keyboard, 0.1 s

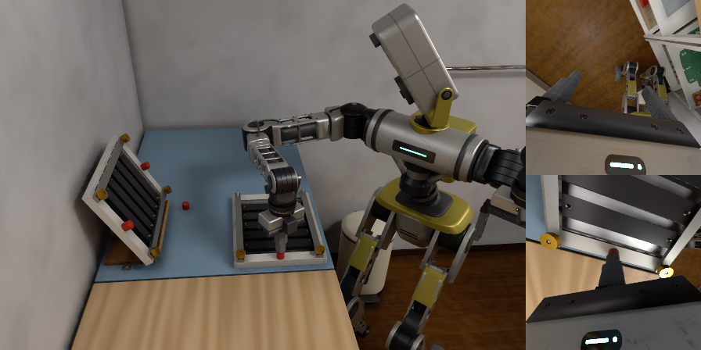R 46 762 854, -1 100 0, 83 1 56, 0. L 502 596 665, -1 100 0, -71 0 71, 110. Base. Camera 818, 0 53 85, 100 0 0

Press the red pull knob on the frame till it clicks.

R> a1 r5 w1
